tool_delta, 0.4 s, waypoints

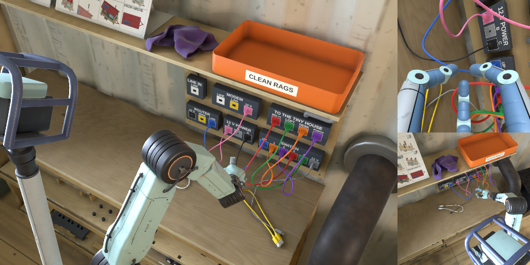R 122 1127 963, 11 53 84, 87 -46 18, 20, tips 0 -18 147, 16 9 146, -16 9 146. Base. Camera 1298, 0 70 72, 100 0 0

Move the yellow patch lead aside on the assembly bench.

R382483571528499499499t500501500i500499500m500500500 B500500500
